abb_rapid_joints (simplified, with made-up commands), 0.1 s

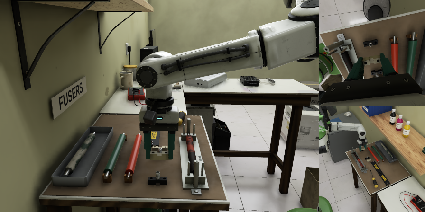R joints -78 75 105 85 -76 -75 77, 741 251 67, 0 -1 -100, 100 3 0, 47. Torso joints 423. Base. Camera 698 876 398, 7 -95 -31, -100 -7 0
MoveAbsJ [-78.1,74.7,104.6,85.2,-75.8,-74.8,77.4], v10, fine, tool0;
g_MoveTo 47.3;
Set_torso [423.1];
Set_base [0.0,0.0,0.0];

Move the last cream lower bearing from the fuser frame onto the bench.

MoveAbsJ [-77.1,72.0,106.3,81.8,-73.8,-71.9,78.5], v300, fine, tool0;
g_MoveTo 37.4;
Set_base [0.1,0.0,0.0];
